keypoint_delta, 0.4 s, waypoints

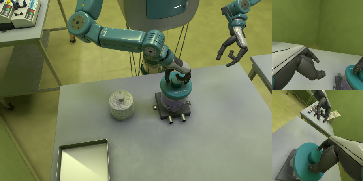R 150 625 521, -1 100 0, 99 1 -14, 36, tips 15 12 125, 15 81 126, 6 44 73. L 342 574 581, -57 71 -42, -59 0 81, 21, tips 15 -22 124, 15 -72 126, 6 -44 75. Base. Camera 810, -2 80 60, 100 3 0

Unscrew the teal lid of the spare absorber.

R500500500527500535472500464t500500500i500500500m500500500 L500500500498500504503500496t500500500i500500500m500500500 B500500500
